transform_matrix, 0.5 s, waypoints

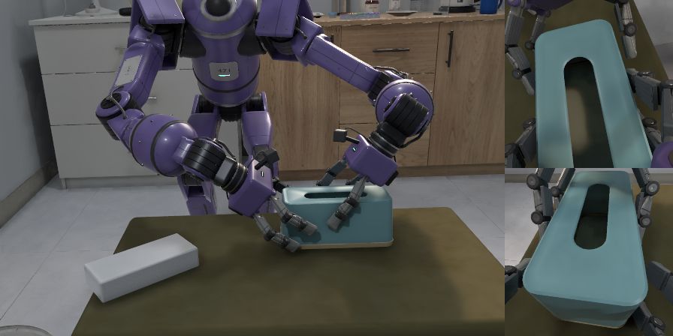R 735 185 47, -14 79 -60, 98 0 -22, 128. L 736 243 63, 0 -59 -81, -100 0 0, 99. Camera 1707 94 512, -94 -1 -34, 0 100 -4
right matrix: 0.174 0.975 -0.138 0.735 0.617 0.002 0.787 0.185 0.768 -0.222 -0.601 0.047; gripper: 0.128
left matrix: 0.000 -1.000 0.002 0.736 -0.809 -0.001 -0.588 0.243 0.588 -0.002 -0.809 0.063; gripper: 0.099

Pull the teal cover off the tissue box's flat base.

right matrix: 0.211 0.963 -0.167 0.731 0.616 0.001 0.787 0.185 0.759 -0.269 -0.593 0.045
left matrix: -0.001 -1.000 0.002 0.736 -0.807 0.000 -0.590 0.242 0.590 -0.002 -0.807 0.062; gripper: 0.082
